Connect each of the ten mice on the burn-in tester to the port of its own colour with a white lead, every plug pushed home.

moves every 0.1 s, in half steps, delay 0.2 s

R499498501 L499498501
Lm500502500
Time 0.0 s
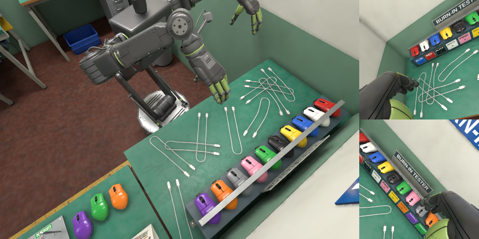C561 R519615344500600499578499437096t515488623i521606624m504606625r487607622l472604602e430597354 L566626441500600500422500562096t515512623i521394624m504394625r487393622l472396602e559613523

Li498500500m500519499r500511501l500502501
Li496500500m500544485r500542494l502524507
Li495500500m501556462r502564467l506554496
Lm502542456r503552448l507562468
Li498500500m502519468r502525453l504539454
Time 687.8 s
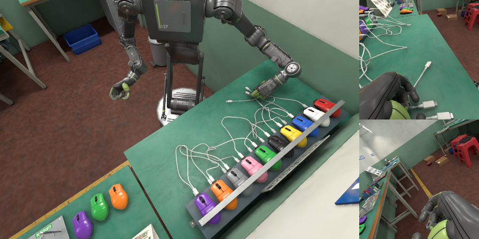C561 R410686383501534406400500499009t518529606i518564607m506543574r490540566l478539560e406679498 L594706407463587533568501574010t517471606i518435608m506456574r490460566l479461560e597664472

Le457538461
hold
hold
L497498500
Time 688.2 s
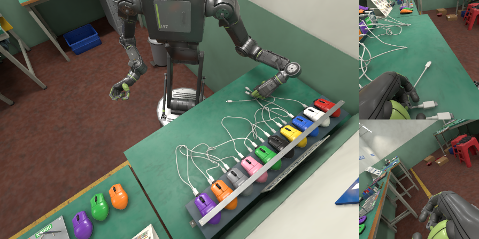C561 R410686383501534406400500499009t518529606i518564607m506543574r490540566l478539560e407679498 L594706406463587533568501574010t517471606i518435608m506456574r490460566l479461560e586675464

hold
hold
L487506499500508500500e506496503
L476514500500516500500e513490509
L473520500501516499500e516486512
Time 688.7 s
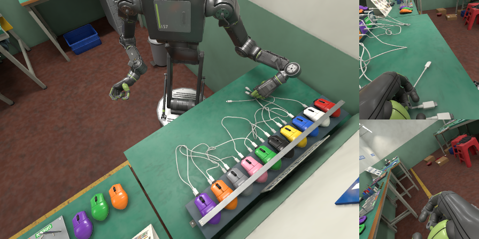C561 R410686383501534406400500499009t518529606i518564607m506543574r490540566l478539560e407679498 L594706407463587534568500573010t517471606i518435608m506456574r490460566l479461560e585675464

L477520501501512499500e516486512
L486520501500508500500e513488509
L494518500e510494507
L499510501e504496504
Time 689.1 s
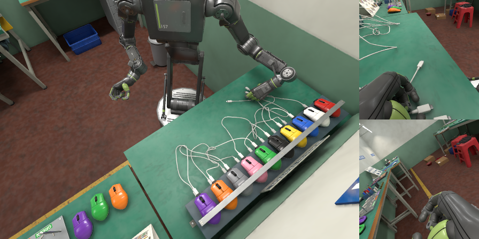C561 R410686383501534406400500499009t518529606i518564607m506543574r490540566l478539560e407679498 L589710407468587538576499565010t517471606i518435608m506456574r490460566l479461560e588672466

L499504501
Lt500496500i500505500
hold
Li500505500
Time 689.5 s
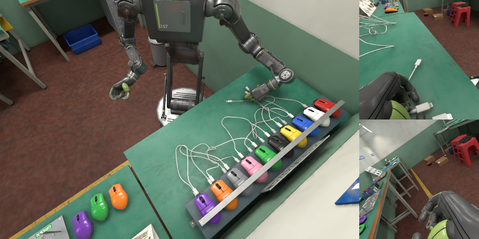C561 R409686383501534406400500499009t518529606i518564607m506543574r490540566l478539560e407679498 L588712407468587538577500564010t517471606i518435608m506456574r490460566l479461560e590671467

Lt500497500i501505500
Li501505500
Lt500501500i501505500
Lt500499499i500503499
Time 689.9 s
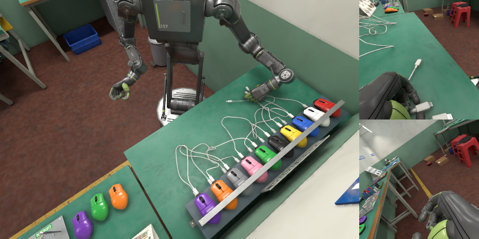C561 R409686383501534406400500499009t518529606i518564607m506543574r490540566l478539560e407679498 L588712407468587538577500564005t518468607i518440608m506456574r490460566l479461560e590671467

Lt501492496i501508496m500500498r500499498l500499498
L500504500t501486494i502512493m500500497r500500497l501500497
Lt502485493i503513492m500500497l501500497
Lt501485493m500500497r500500497l501500497
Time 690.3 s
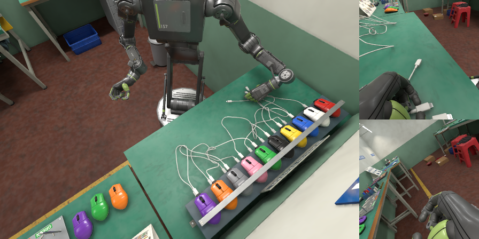C561 R409686383501534406400500499009t518529606i518564607m506543574r490540566l478539560e407679498 L588712407468587538577500564003t518467606i519443608m506456574r490460566l479461560e590671467

Lm500500497r500500497
Lt501485492i503514492m500500497l500500498
Lm500500497r500500497l500500498
hold
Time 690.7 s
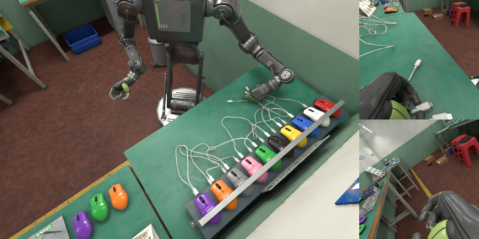C561 R409686383501534406400500499009t518529606i518564607m506543574r490540566l478539560e407679498 L588712407468587538577500564002t518467606i518443608m506456570r490460562l479461556e590671467

Lm500500497r500499497l501499498
hold
L500498500m500500497r500499497l500499498
L500486500e515488511
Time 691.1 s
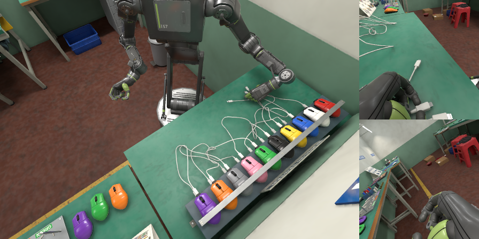C561 R409686383501534406400500499009t518529606i518564607m506543574r490540566l478539560e407679498 L588712407468587538577500564002t518467607i518443608m506456566r490459559l479460553e590671467

L501470499500492500500t501486493m500499498r500499498l500499498e527476521
L504452493500472500500t500490495i502510494e522472536
L505446488500454500500t500493496i501507496r500499499l500499499e502484542
L506454487500442500500r500499499
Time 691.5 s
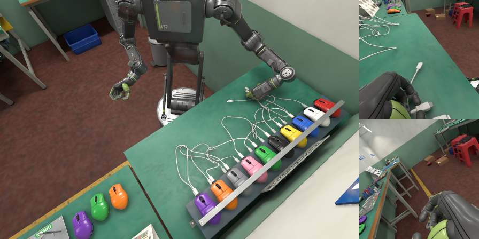C561 R410686383501534406400500499009t518529606i518564607m506543574r490540566l478539560e407679498 L589708406466587537573500568002t518467607i518443608m506455563r490459557l478459551e593669469

L508464485500436500500
L511468485500434500500r500499499
L511468485500434500500t500493497
L508468485499432499500
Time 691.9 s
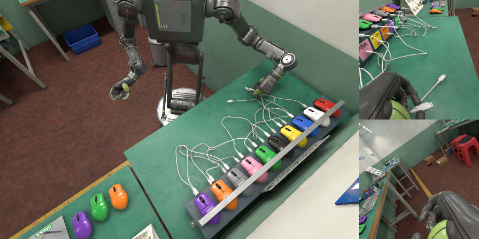C561 R410686383501534406400500499009t518529606i518564607m506543574r490540566l478539560e407679498 L590699403453587519537500593003t518466607i518443608m506455563r490458556l478458551e589668479

L509472487500432497500t501491496i502509495
L515476486501434499500
L519480485500434500500
L525486484499432499500t501492496e442528502
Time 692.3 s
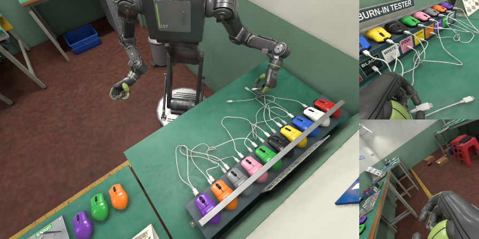C561 R410686383501534406400500499009t518529606i518564607m506543574r490540566l478539560e407679498 L593692399451587493486500599003t518466607i518443609m506455563r490457556l478458551e579672487

L530490487499432499500i501508495e441530490
L535494488500434500500i501509495e445528480
L536496487500434500500t501490495i502510494
L537498485501434499500t501491496i502509495
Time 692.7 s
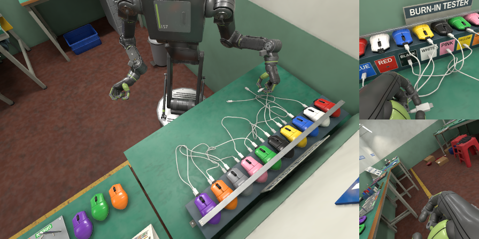C561 R409686383501534406400500499009t518529606i518564607m506543574r490540566l478539560e407679498 L599690396460587470439500579003t518466607i518443609m506455563r490457556l478458551e567677488

L537498485501434499500t501490495i502510494
L536498484500432497500t501489494i501512493
L536500484500432497500t502487493i502513492
L537506480501434499500t502486492i503514491e460520419
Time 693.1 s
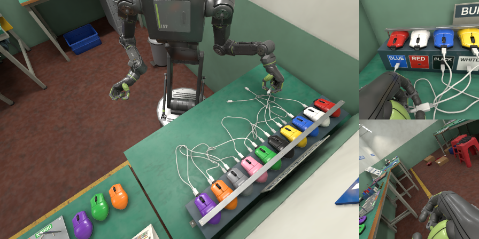C561 R409686383501534406400500499009t518529606i518564607m506543574r490540566l478539560e407679498 L609689392480587454408500540003t518466607i519443609m506455563r490457555l478458551e556683479

L537512474501434499500t502485492i503515491e489510434
L538518470499434499500e514504448
L542522468497434497500e530502449
L545526462497434497500t501486492i502514491e543496440
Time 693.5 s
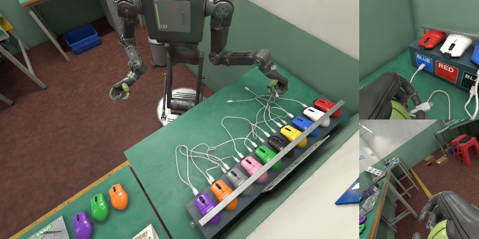C561 R409686383501534406400500499009t518529606i518564607m506543574r490540566l478539560e407679498 L618691387505586450401500490003t518466607i519443609m506455563r490457555l478458551e548688463

L543530458497442497500e553490440
L540534455497460497500t501485492e555486453
L535534461499478499500t501486493e538488461
L525528472500490500500i501514491e520492469
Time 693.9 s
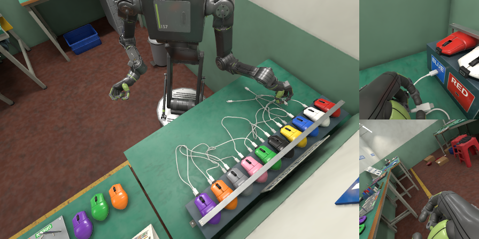C561 R409686383501534406400500499009t518529606i518564607m506543574r490540566l478539560e407679498 L628698379528585455415500447002t518466607i520443609m506455563r490457555l478458551e557687451

L515520481t502485492
L505508491t502488494i501512493
L500500497t501492496i501508495
Lt500493497
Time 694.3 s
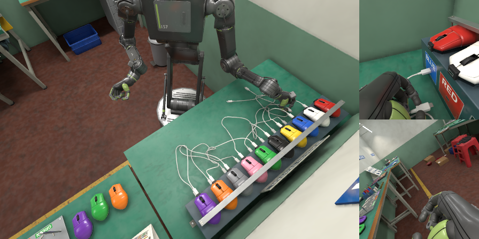C561 R410686383501534406400500499009t518529606i518564607m506543574r490540566l478539560e406679498 L634703373531585458419500441002t518466607i519443609m506455563r490457555l478458551e563685444

hold
L503498497500502500500
L512496487501506499500
L516494479503506497500
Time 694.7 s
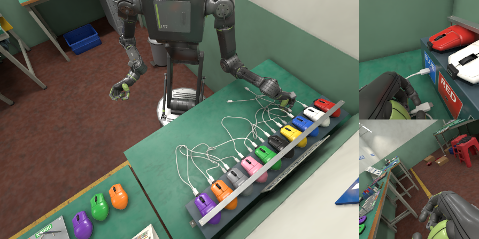C561 R409686383501534406400500499009t518529606i518564607m506543574r490540566l478539560e407679498 L634704373531585457419500442003t518467607i518443609m506455563r490457555l478458551e563685444

L514494478503504497500
L512496484
L508498488
L504498493
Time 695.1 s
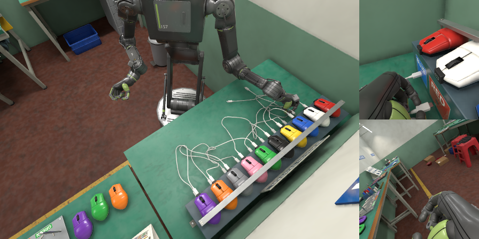C561 R410686383501534406400500499009t518529606i518564607m506543574r490540566l478539560e407679498 L637703368531585458417502445003t518467607i518443609m506455563r490457555l478458551e565684441

L504498493
L503498494
Lt501492496
Lt501490495i502509494
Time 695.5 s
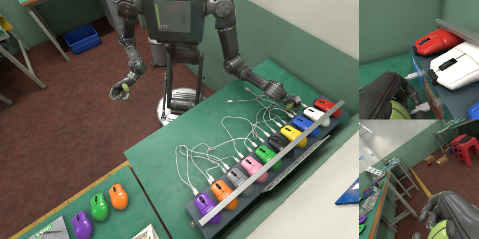C561 R409686383501534406400500499009t518529606i518564607m506543574r490540566l478539560e407679498 L638703367530585458417502444003t518467607i518443609m506455563r490457555l478458551e566683439

Lt501489495i502511494
Lt502488494i503512493
L503498497t502483490i503516489r499500501
Lt503477485i505521484
L503496494
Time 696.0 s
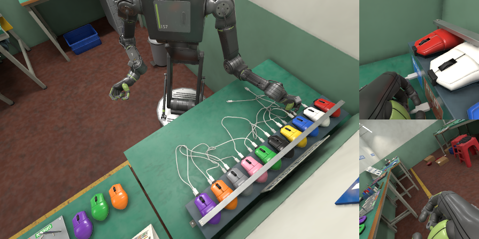C561 R409686383501534406400500499009t518529606i518564607m506543574r490540566l478539560e407679498 L638703367531585458417502444003t518467607i518443608m506455563r490457555l478458551e567683439

Li504522483
L502496491t504477485r500500499
hold
hold
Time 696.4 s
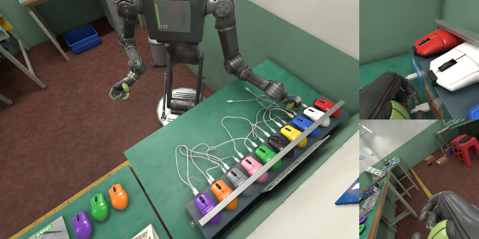C561 R409686383501534406400500499009t518529606i518564607m506543574r490540566l478539560e407679498 L639703367530585458417502444002t517466607i519443609m506455563r489457556l478458551e567683439

L500496492497492497500
L498498490496482496500t505472480i506526478
L501498487496480499500t505471479i506527477
L505496483499482499500i507528476
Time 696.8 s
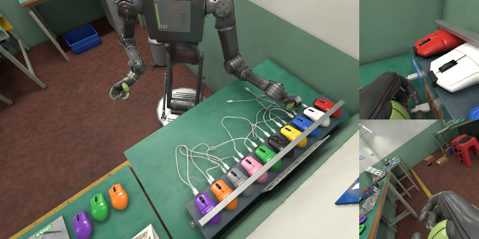C561 R409686383501534406400500499009t518529606i518564607m506543574r490540566l478539560e407679498 L639703367532585458418502442002t517466606i519443609m506455563r490457556l478458551e566683438

L506496481499486499500t506471478
L508496483499488499500
L509496484500492500500
L509496484
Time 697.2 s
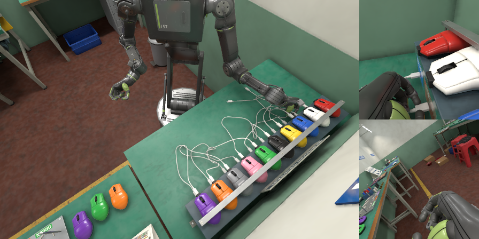C561 R409686383501534406400500499009t518529606i518564607m506543574r490540566l478539560e407679498 L639703365538584462427502432002t517465606i518442609m506455563r490457556l478458551e565681432

L506496487
L504496493499504499500t507474481i508530475
hold
hold
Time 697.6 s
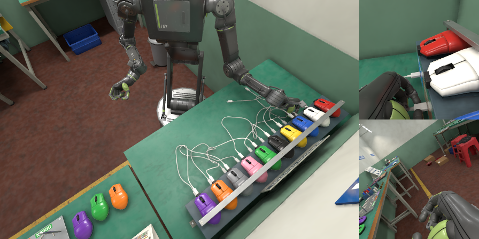C561 R409686383501534406400500499009t518529606i518564607m506543574r490540566l478539560e406679498 L639703365539585464430502429001t515463605i518441609m506455563r490457556l478458551e565681429

L501496496
L499498499t505479486i506525482
Lt502492496i502510495
L499498499t500501500i500499500
Lt500503500i500497500
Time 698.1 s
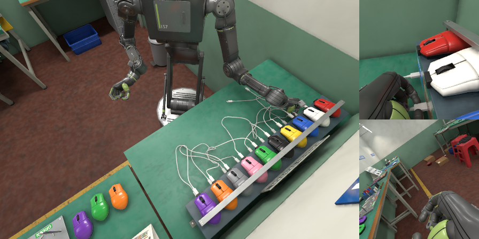C561 R409686383501534406400500499009t518529606i518564607m506543574r490540566l478539560e407679498 L639703365539584463429502430001t516463605i518441609m506455563r490457556l478458551e565681430

Lt500505500i499494500
Lt501510502i499492499m500501505r500500503l500502504
Lt501507501i499493498m500502507r500501504l500501503
Lt501504501i500498499m500501508r500502507l501502506
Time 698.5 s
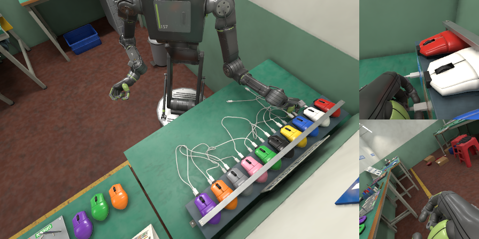C561 R409686383501534406400500499009t518529606i518564607m506543574r490540566l478539560e407679498 L639703365539584462428502430007t515467605i518437609m506455563r490457556l478458551e565681430

L499498504500502500500t501500500m500500506r500501504
L494500513499512501500i500502500m500500504r500499504l500500503
L486504522497522503500m500500503r500500502l500500502e501514552
L488502516497516503500r500500502
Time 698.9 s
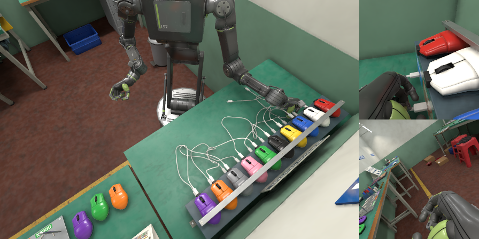C561 R409686383501534406400500499009t518529606i518564607m506543574r490540566l478539560e407679498 L639703365538584462427502432013t517473607i517433608m506456572r490459562l478461557e565681431

hold
L499498501r500500501l501500501
Lr500501501l501500501
Li500501500r500501501
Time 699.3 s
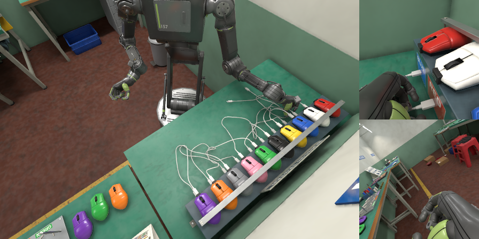C561 R409686383501534406400500499009t518529606i518564607m506543574r490540566l478539560e407679498 L637704367533584457421500439013t517472606i517433608m506457574r490459564l478461558e565683438

L496490504t500499500r500501501
L491478510
L480468525t501496498i501504498m500500499
L467464543500502500500t501500500i500501500m500500501
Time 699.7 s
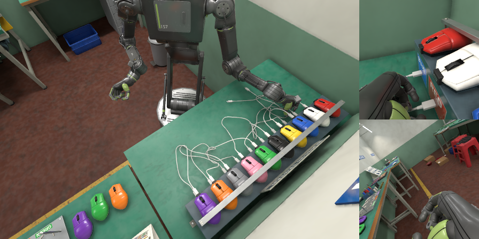C561 R409686383501534406400500499009t518529606i518564607m506543574r490540566l478539560e407679498 L637703368533584457421500439012t517472607i517434608m506456574r490460566l479461559e564683438

L453466555500510500500t501496498i501504498m500500499r500500499e483514560
L442470556500520500500t500501501i500499501m500500501r500500501e502508591
L436482542500540500500e510500606
L432492525501558501500r500500501e519490614
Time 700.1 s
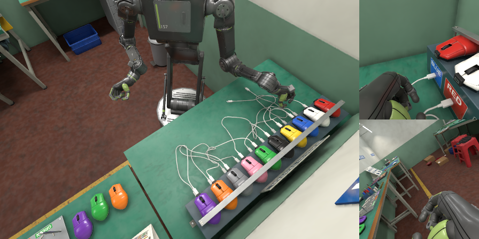C561 R409686383501534406400500499009t518529606i518564607m506543574r490540566l478539560e407679498 L628696377531584455418500443008t518469605i518437607m507457574r490460566l479461559e561685446

L433498509501564501500e526480609
L436498502501566501500e528472595
L438500501501568501500e530466586
L439500499501566501500e537458579
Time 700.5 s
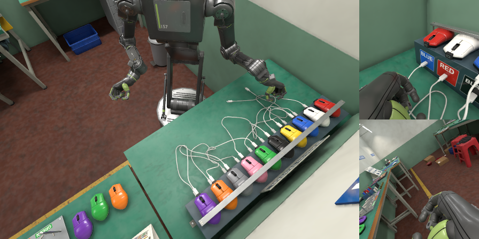C561 R409686383501534406400500499009t518529606i518564607m506543574r490540566l478539560e407679498 L613694382510585448402500482010t518471606i518435608m507457574r490460566l479461559e565684470

L439500499501566501500e546450568
L442502499501564501500e553446558
L450502498500554500500e550452543
L463500496499540501500
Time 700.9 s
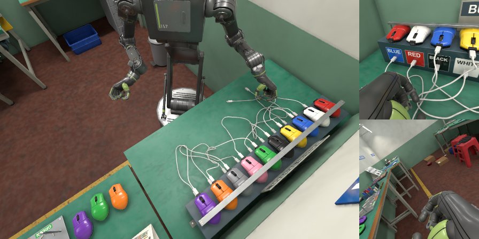C561 R409686383501534406400500499009t518529606i518564607m506543574r490540566l478539560e407679498 L599695382484585451405500531010t518471606i518435608m507457574r490460566l479461559e573675487

L480498498499522501500
hold
hold
L500500497
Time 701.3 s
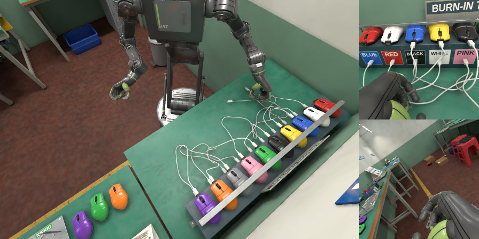C561 R410686383501534406400500499009t518529606i518564607m506543574r490540566l478539560e407679498 L592695383472585456416500554010t518471606i518435608m507457574r490460566l479461559e581667494

B500500501
B502497510
B506493527
B510488545
B513485556
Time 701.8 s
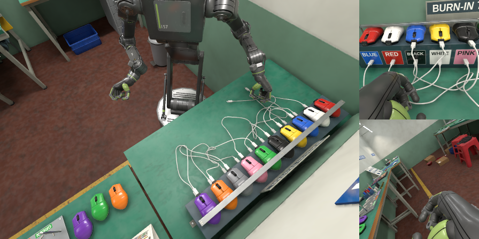C561 R410686382502534406400500498009t518529606i518564607m506543574r490540566l478539560e406679497 L592695383472585455415500553010t518471606i518435608m507457574r490460566l479461559e580667494

B514484559
B513485555
B510488545
B506493528
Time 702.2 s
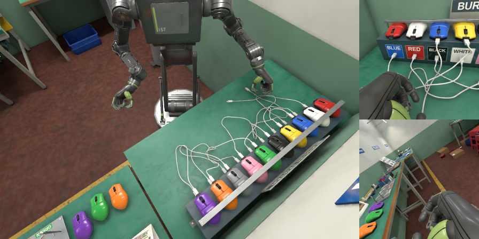C561 R417686369515534407401500485009t518529606i518564607m506543574r490540566l478539560e397679479 L598695394479585452409500541010t518471606i518435608m507457574r490460566l479461559e570667504

hold
hold
hold
hold
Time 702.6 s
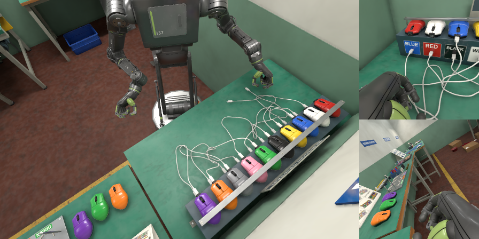C561 R425686357525534410404500473009t518529606i518564607m506543574r490540566l478539560e393679468 L601695404484585450405500530010t518471606i518435608m507457574r490460566l479461559e562667509

hold
L484498494500514500500
L468498490500532500500
L455498487501548499500
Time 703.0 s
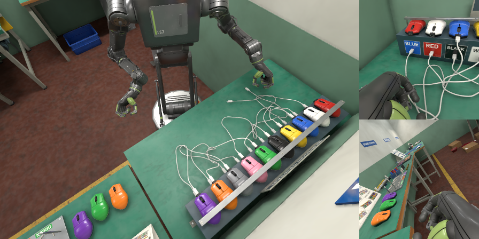C561 R425686358525534409404500473009t518529606i518564607m506543574r490540566l478539560e393679468 L601695404484585450405500530010t518471606i518435608m507457574r490460566l479461559e563667509

L444498485503558500500
L438498482503564500500
L437498481500564500500e581430487
L438496479500564500500e562458473
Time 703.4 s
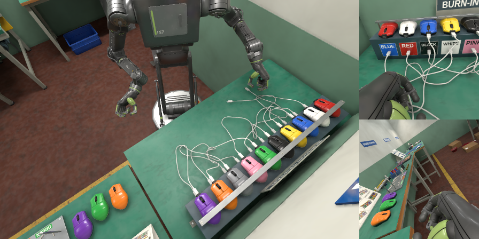C561 R425686358525534409404500473009t518529606i518564607m506543574r490540566l478539560e393679468 L593695402472586457417501555010t518471606i518435608m507457574r490460566l479461559e574656513

L438498479501564499500e545488462
L436500478501564499500e544496451
L439506481500562500500e551486443
L451526486500550500500
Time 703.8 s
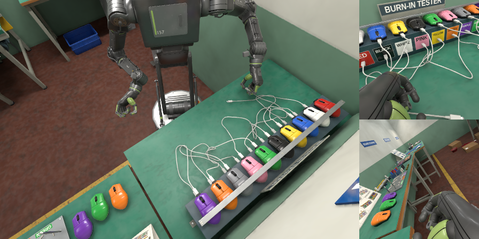C561 R425686358525534409404500473009t518529606i518564607m506543574r490540566l478539560e393679468 L577695399454586479458500591010t518471606i518435608m507457574r490460566l479461559e588647507

L465544491500532500500
L483546495500516500500
L493536499
L497518500
